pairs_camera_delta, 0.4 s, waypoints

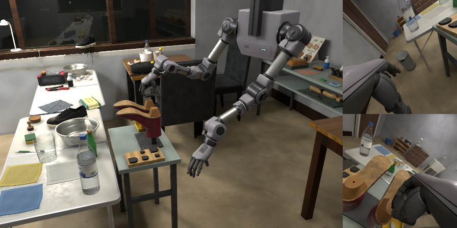R -142 -121 1919, 3 92 39, -96 14 -25, 31, tips 15 23 124, 22 69 125, 5 70 125, -12 43 56, -28 40 51. L 138 277 1555, 2 91 41, 80 -26 54, 96, tips 15 12 123, 26 -105 124, 5 -106 125, -16 -106 122, -40 -102 103. Base. Camera 958, -2 -91 -41

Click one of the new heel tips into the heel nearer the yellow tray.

R: position x=+3 y=+10 z=+2 rotation rx=-0.1 ry=+0.2 rz=+0.3 grip=-16 thumb thumb_x=+5 thumb_y=+38 thumb_z=-15 index index_x=-2 index_y=-20 index_z=-6 middle middle_x=+0 middle_y=-19 middle_z=-8 ring ring_x=+0 ring_y=-1 ring_z=+1 little little_x=+0 little_y=-1 little_z=+1 | L: position x=+0 y=+1 z=+0 | base forward=+0 left=+0 turn_left=+0.0
